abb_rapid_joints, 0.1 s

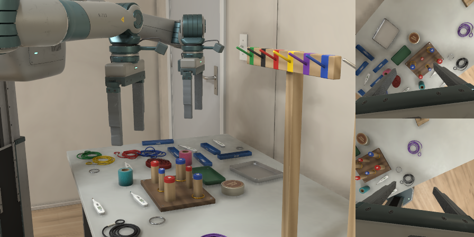R joints 83 52 -88 129 84 -90 78, 468 -231 1061, 0 0 -100, 0 -100 0, 128. L joints 73 38 -78 116 79 -97 76, 530 163 1037, 0 0 -100, 0 -100 0, 128. Torso joints 844. Base. Camera 852 -1172 1317, -26 94 -22, 96 27 -2
T_ROB_R: MoveAbsJ [82.8,51.5,-87.7,129.4,84.2,-90.2,77.8], vmax, fine, tool0;
T_ROB_R: g_MoveTo 128.0;
T_ROB_L: MoveAbsJ [73.0,38.1,-77.5,116.3,78.7,-97.4,76.0], vmax, fine, tool0;
T_ROB_L: g_MoveTo 128.0;
Set_torso [843.6];
Set_base [0.0,0.0,0.0];

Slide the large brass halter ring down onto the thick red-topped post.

T_ROB_R: MoveAbsJ [82.8,51.4,-87.7,129.3,84.3,-90.2,77.8], vmax, fine, tool0;
